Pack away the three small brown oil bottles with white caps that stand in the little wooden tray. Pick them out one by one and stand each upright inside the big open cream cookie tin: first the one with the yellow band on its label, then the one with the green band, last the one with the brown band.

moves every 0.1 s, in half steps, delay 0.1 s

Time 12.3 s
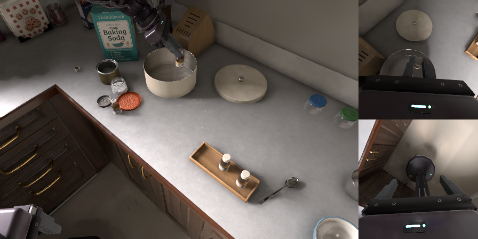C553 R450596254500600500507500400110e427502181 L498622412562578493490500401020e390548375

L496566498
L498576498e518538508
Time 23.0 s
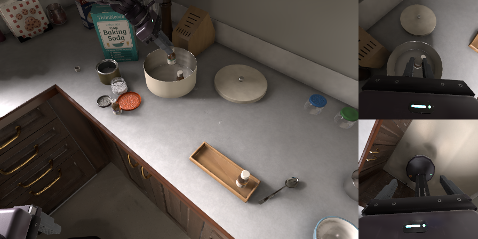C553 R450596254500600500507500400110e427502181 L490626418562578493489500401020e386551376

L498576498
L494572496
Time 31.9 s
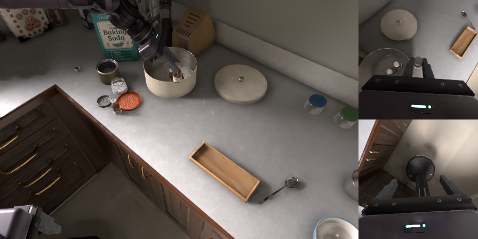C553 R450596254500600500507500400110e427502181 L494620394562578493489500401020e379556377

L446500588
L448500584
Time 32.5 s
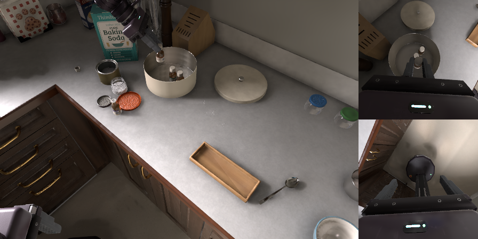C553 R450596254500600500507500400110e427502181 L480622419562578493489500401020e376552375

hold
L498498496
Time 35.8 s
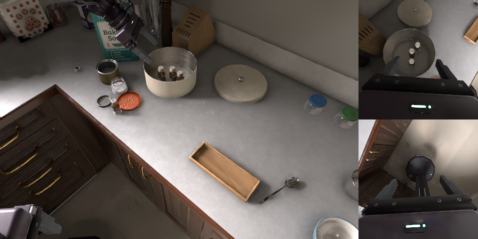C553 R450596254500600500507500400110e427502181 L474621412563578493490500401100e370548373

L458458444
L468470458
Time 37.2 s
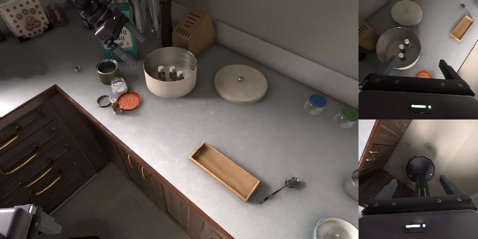C553 R450596254500600500507500400110e427502181 L466612401563578493489500401110e358540366

hold
hold
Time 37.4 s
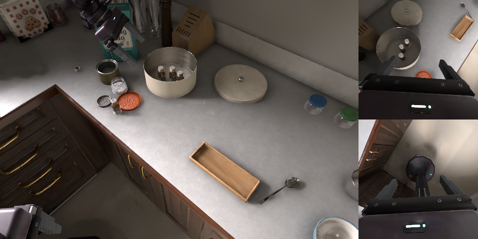C553 R450596254500600500507500400110e427502181 L466612401563578493489500401110e358540366

hold
hold
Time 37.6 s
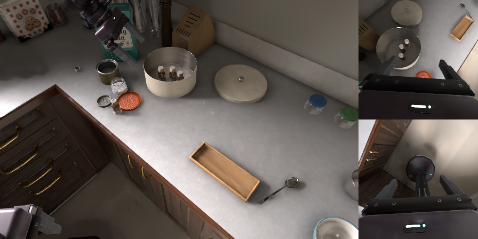C553 R450596254500600500507500400110e427502181 L466612401563578493489500401110e358540366

done
